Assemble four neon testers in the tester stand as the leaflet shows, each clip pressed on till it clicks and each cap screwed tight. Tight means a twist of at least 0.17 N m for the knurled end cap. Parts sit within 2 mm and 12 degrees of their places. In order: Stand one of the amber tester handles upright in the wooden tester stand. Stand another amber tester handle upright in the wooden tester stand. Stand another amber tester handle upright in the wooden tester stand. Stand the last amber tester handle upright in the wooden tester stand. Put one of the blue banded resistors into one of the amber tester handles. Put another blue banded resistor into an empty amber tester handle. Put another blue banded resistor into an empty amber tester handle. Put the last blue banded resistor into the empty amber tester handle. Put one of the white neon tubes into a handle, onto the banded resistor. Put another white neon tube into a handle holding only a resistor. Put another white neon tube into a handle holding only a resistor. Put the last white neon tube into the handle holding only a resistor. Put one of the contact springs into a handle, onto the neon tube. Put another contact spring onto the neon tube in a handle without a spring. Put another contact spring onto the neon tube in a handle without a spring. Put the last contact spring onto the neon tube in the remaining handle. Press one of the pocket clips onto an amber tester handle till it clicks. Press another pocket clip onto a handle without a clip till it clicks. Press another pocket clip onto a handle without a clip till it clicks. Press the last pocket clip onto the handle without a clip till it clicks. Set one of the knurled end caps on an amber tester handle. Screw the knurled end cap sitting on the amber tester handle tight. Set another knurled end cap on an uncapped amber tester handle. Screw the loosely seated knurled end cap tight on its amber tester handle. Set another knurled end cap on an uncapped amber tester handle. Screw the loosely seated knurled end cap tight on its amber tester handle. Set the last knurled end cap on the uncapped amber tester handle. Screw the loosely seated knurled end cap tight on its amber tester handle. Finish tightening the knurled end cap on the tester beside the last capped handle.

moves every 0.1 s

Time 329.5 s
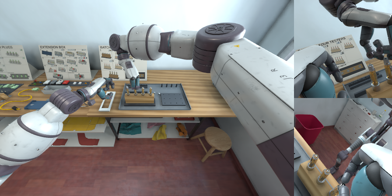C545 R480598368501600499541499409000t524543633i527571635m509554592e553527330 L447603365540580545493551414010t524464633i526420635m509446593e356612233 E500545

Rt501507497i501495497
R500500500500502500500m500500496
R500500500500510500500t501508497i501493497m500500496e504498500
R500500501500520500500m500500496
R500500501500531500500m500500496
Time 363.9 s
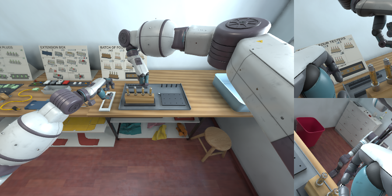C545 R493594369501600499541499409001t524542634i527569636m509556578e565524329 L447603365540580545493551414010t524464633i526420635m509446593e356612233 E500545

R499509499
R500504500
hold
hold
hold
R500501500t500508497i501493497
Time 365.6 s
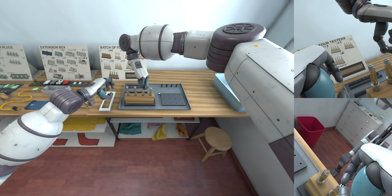C545 R493598368501600499541499409000t524542634i527570636m509556578e565527329 L447603365540580545493551414010t524464633i526420635m509446593e356612233 E500545

R500500500500517500500
R500500501500530500500
R499500501500540501500e528506496
R500500502500550501500
R500500502500556501500e549501490
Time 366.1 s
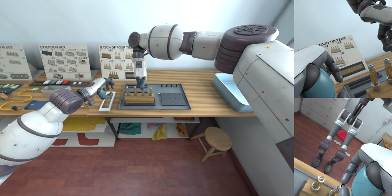C545 R492598369502600500487500401000t523542634i527570636m509556578e575528328 L447603365540580545493551414010t524464633i526420635m509446593e356612233 E500545

R500500502500560501500e558498485
R500500502500560502500e562491480
R501500501501560503500
R501500501501559503500e557482475
R501499500501554503500
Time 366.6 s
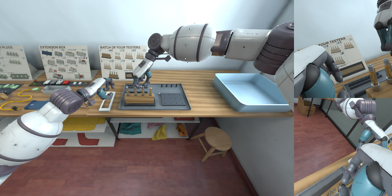C545 R492598370502600499408502461000t523542634i527569636m509556578e602523319 L446603365540580545493551414010t524464633i526420635m509446593e355611233 E500545

R501499500500549502500e531465478
R500499500501543502500e517456481
R500500500501536502500e503448484
R500500499501531502500
R499500499501529501500
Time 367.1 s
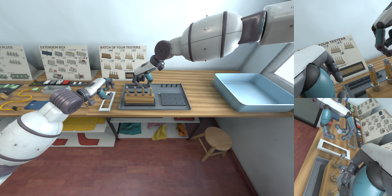C545 R493598370500600498404501527000t523542633i527569636m509556578e608501310 L447603365540580545493551414010t524464633i526420635m509446593e356612233 E500545

R499500499501527500500e458427486
R499500498501521500500
R499500499501516500500
R500500499501513500500e454456489
R500501499500512499500e466470492
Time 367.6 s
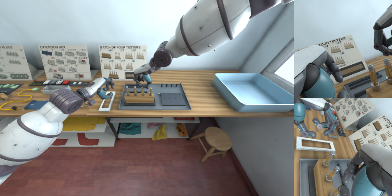C545 R493598370499600499421500561001t522542633i527569636m509556578e588472304 L447603365540580545493551414010t524464633i526420635m509446593e356611233 E500545

R500501499500512499500e481484495
R500501499500512499500
R500501499501512500500
R500500500501513500500t503508497e516514505
R500500500500513500500e520518506
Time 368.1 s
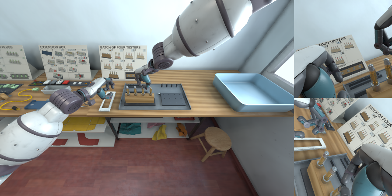C545 R494598370499600500438500578001t522542633i527569636m509556578e586470304 L447603365540580545493551414010t524464633i526420635m509446593e356612233 E500545

R500500500500518499500e519524509
R500500499501529499500
R500500499501538500500e493511510
R500500499501546500500e471500510
R499500499500553499500e453496512
